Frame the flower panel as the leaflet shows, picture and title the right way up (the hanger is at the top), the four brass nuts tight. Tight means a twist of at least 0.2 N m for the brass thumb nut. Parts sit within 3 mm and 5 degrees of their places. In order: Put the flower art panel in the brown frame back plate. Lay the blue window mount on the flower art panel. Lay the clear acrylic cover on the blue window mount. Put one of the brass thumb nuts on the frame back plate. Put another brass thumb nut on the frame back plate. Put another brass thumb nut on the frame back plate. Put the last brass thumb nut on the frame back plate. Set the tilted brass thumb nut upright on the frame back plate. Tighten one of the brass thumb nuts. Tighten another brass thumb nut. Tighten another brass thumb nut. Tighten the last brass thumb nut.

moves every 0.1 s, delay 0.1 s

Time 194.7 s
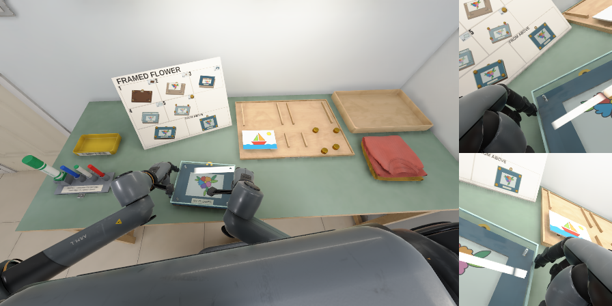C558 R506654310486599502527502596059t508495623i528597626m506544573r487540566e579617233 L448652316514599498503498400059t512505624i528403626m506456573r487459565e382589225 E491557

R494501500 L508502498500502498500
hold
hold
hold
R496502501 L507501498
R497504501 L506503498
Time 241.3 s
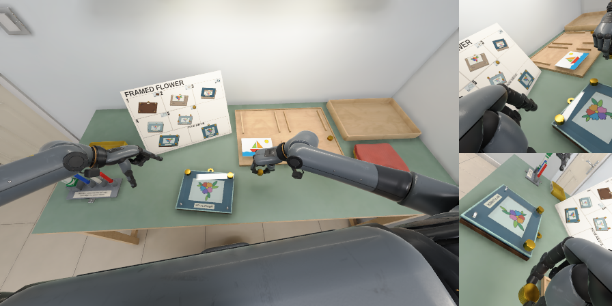C558 R530658328500600500404500528008t516530623i525563624m506545563r486542556e616581266 L429634319529594483449500414071t517513622i529395624m506456575r487459566e371551231 E491557

R452499483500506500500
R452500483501506500500
R452500484501506500500
R453499484500506500500
R452499483500506500500
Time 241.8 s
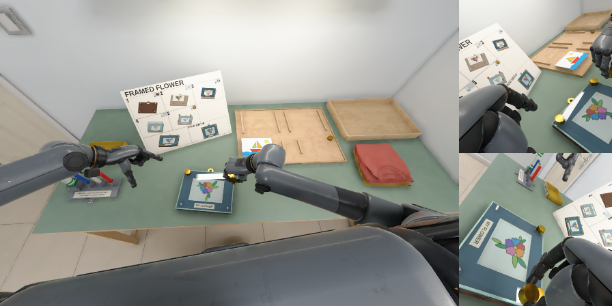C558 R506658320500600500407500538008t516530623i525563624m506545563r486542556e602600264 L429634319529594483449500414071t517513622i529395624m506456575r487459566e371551232 E491557

R452500483501507500500
R452499483501507500500
R452499483500506500500
R452500483500506501500
R453500483500506501500
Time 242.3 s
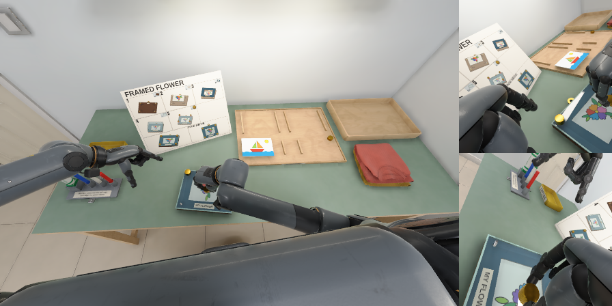C558 R476658310501600500413501550008t516530623i525563624m506545563r486542556e581615262 L429634319529594483449500414071t517513622i529395624m506456575r487459566e371551232 E491557

R454500483500505500500
R457499485500505500500
R468499488500504501500t504511497e472503501
R480500492501503501500e486499509
R491500496e495498508
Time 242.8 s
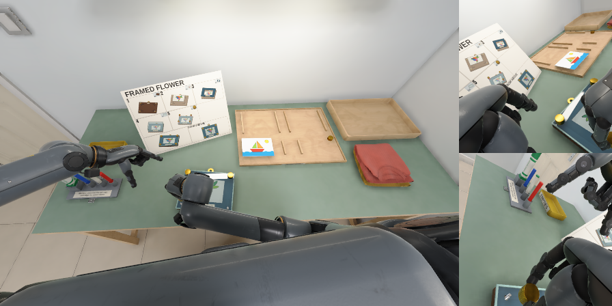C558 R455658302500600500418500557008t516530623i525563624m506545563r486542556e560621260 L430634319530594483449501414071t517513622i529395624m506456575r487459566e371551232 E491557

R498500499500500500500
R500500500
hold
hold
R501501498
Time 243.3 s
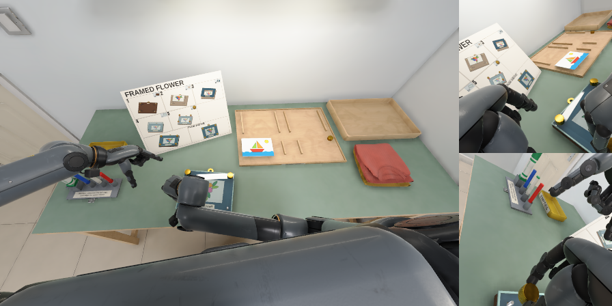C558 R453658302500600500418500558008t517529623i525564624m506545563r486542556e558620263 L429634319529594483449501414071t517513622i529395624m506456575r487459566e371551232 E491557

R501503497
R501505496
R500505496
R500504497
R500504498
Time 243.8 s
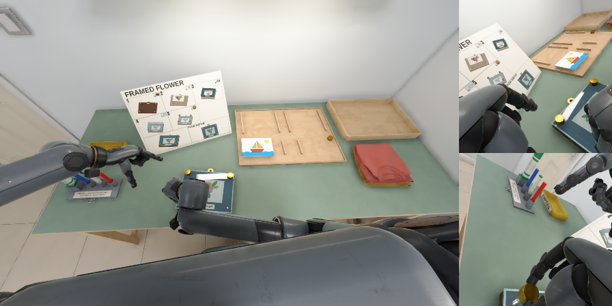C558 R453660300500600500418500558008t517529623i525564624m506545563r486542556e559620261 L429634319529594483449501414071t517513622i529395624m506456575r487459566e371551232 E491557

R501505499
R501506500
R500506500
R500505500
R500504500
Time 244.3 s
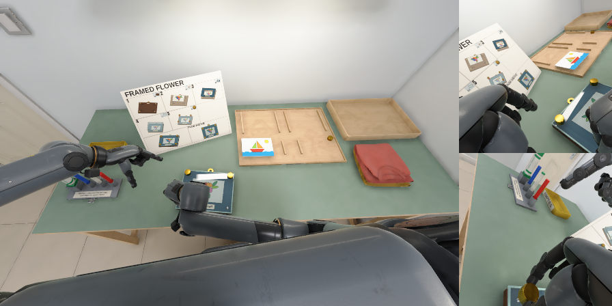C558 R453663300500600500418500558008t517529623i525564624m506545563r486542556e559620261 L429634319529594483449501414071t517513622i529395624m506456575r487459566e371551232 E491557

R500504500
R500504499
R500504499
R500504500
R500503500
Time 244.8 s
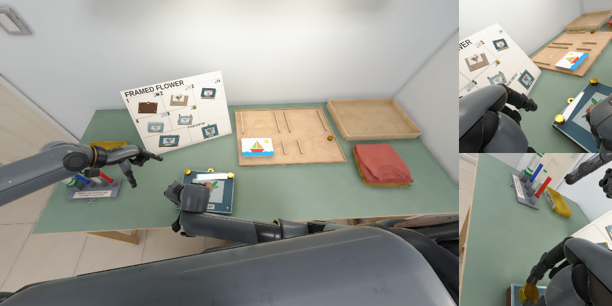C558 R453666300500600500418500558008t517529623i525564624m506545563r486542556e559621260 L429634319529594483449501414071t517513622i529395624m506456575r487459566e371551232 E491557

R500503500
R500503500
R500499500
hold
hold
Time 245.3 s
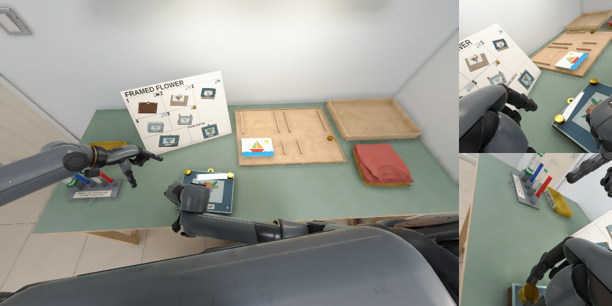C558 R453666300500600500418500558008t517529623i525563624m506545563r486542556e559621260 L429634319529594483449501414071t517513622i529395624m506456575r487459566e371551232 E491557

hold
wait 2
R500501500t502509498i499492498
Rt501503499i500497499
R501500500t500499500i500501500
R502498501t500499500i500501500
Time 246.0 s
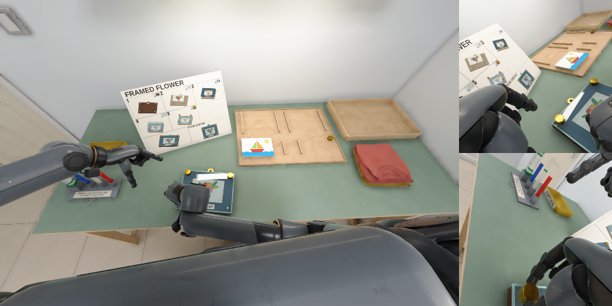C558 R453666300500600500418500558009t517529623i525564624m506545563r486542556e559621260 L429634319529594483449501414071t517513622i529395624m506456575r487459566e371551232 E491557

R505490503t500498500i500502500
R511483505500501500500t500498500i500502500
R522483509500503500500t500494500i500505500m500500502r500499502
R533487514500504500500m500500506r500499505
R541492518500505500500i500504500m500498507r500499505
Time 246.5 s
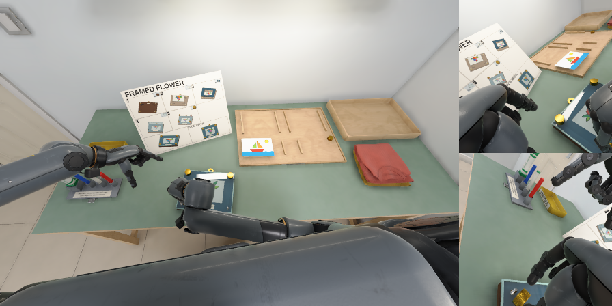C558 R459661302500600500420500559014t516525623i525567624m506545564r487542557e563620260 L429634319530594483449501414071t517513622i529395624m506456575r487459566e371551232 E491557

R545496520500505500500m500499507r500499506
R546499521500505500500m500500505r500499505
R546500521500505500500m500501504r500499504
R546501521500505499500
R546501521500506499500r500500501e532485497
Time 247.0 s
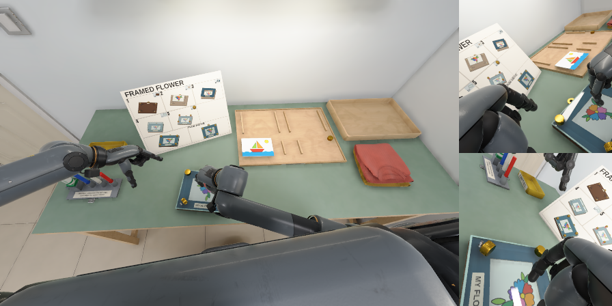C558 R482658313499600500426499567020t516521623i526571624m506544573r487540565e581616257 L429634319530594483449501414071t517513622i529395624m506456575r487459566e371551232 E491557

R546500521500506500500r500500501e531483497
R547500521500505500500e529483495
R546500521500505500500e527483495
R546500521500505499500e525481495
R546500521500506499500e523480496
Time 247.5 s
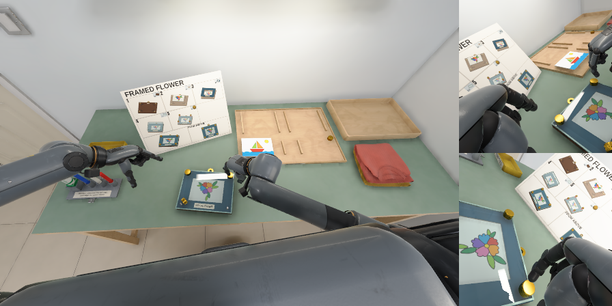C558 R508658324499600500433500574020t516521623i526571624m506544574r487540567e598607254 L429634319530594483449501414071t517513622i529395624m506456575r487459566e371551232 E491557

R546501521500506500500e522480496
R546501521500505500500
R546501521500505500500
R546500521500505500500
R546501521500506499500
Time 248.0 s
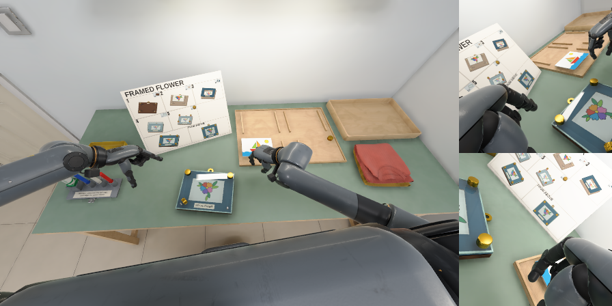C558 R534658336499600500441500581020t516521623i526571624m506544574r487540567e610596252 L429634319530594483449501414071t517513622i529395624m506456575r487459566e371551232 E491557

R546500521500506499500
R546501521500505500500
R546501521500505500500
R546500521500505500500
R546500521500505500500
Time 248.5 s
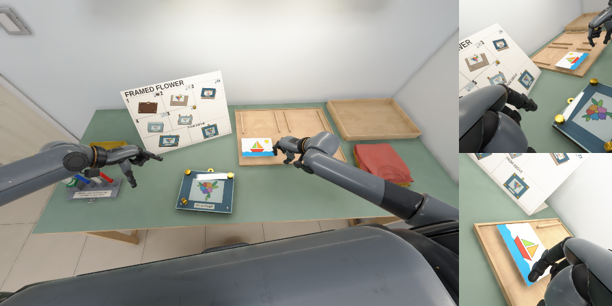C558 R559659347500600500450500586020t516521623i526571624m506544574r487540567e617585253 L429634319530594483449501414071t517513622i529395624m506456575r487459566e371551232 E491557

R546501521500506500500
R546500521500506499500
R546500521500505499500
R546500521500505500500
R546500521500506500500
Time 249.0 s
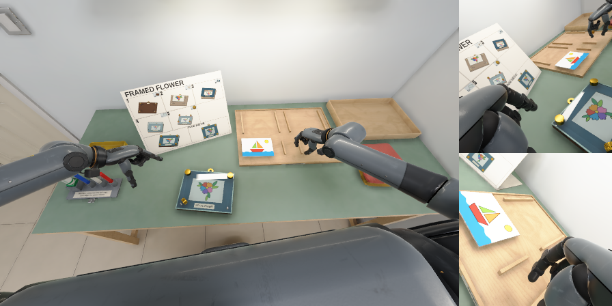C558 R585659358500600500459500591020t516521623i526571624m506544574r487540567e620576258 L429634319529594483449501414071t517513622i529395624m506456575r487459566e371551232 E491557

R546500521500506500500
R547501521500505500500
R547502522500505499500
R545503521500505499500
R543506520500505500500
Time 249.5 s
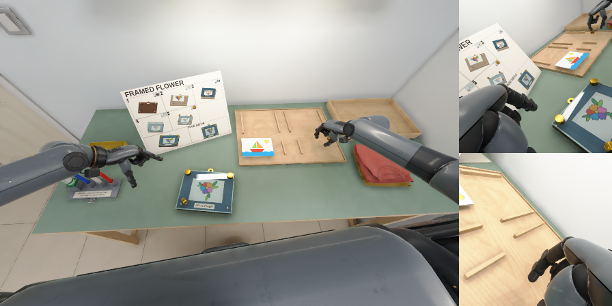C558 R611659370500600500468500595020t516521623i526571624m506544574r487540567e619575266 L429634319529594483449501414071t517513622i529395624m506456575r487459566e371551232 E491557

R539509519500505500500
R529509514500504499500
R519506509
R510503504500501499500
hold
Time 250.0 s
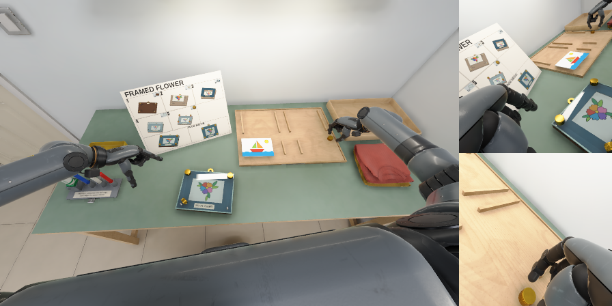C558 R629663378499600499475500597020t516521623i526571624m506544574r487540567e611581277 L429634318529594483449500414071t517513622i529395624m506456575r487459566e371551231 E491557

hold
hold
R502507506
R503514512501500500500
R501516511
